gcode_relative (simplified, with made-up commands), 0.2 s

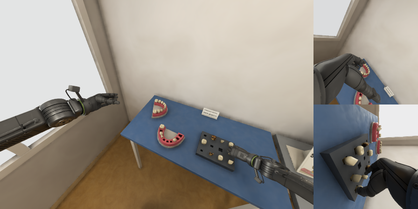R 473 -447 66, 62 -29 -73, 42 91 0, 24, tips 12 14 105, 12 65 106, 5 37 62, -9 34 55, -18 33 50. L 505 207 430, 37 -89 -26, -85 -44 29, 81, tips 13 10 103, 18 -89 104, 3 -89 105, -11 -90 102, -24 -88 86. Base. Camera 136 5 739, 74 4 -67, 6 -100 0

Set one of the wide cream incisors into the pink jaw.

T1 G91 G1 X0.8 Y0.3 Z-12.3 A0.0 B0.0 C0.0 S17.4
T1 M100 (thumb) 0.1 1.5 0.0
T1 M100 (index) 0.0 -2.1 0.0
